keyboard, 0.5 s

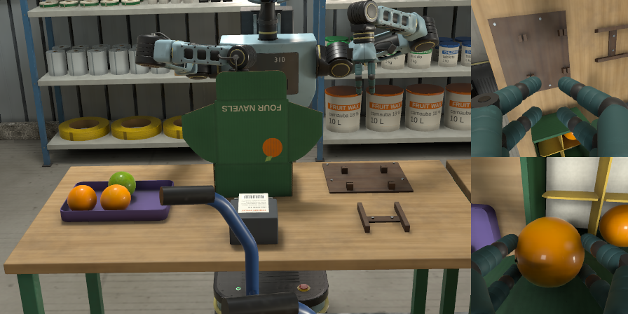R -32 616 1752, -17 98 -11, 99 17 0, 60, tips 19 -38 130, 19 39 131, -19 38 131, -19 -38 131. L 363 521 1838, 3 97 -24, -17 -23 -96, 16, tips 19 16 131, 19 -16 131, -19 -16 131, -19 16 131. Base. Camera 792, -1 36 93, 100 3 0

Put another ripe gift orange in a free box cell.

R> d2 f3 x15
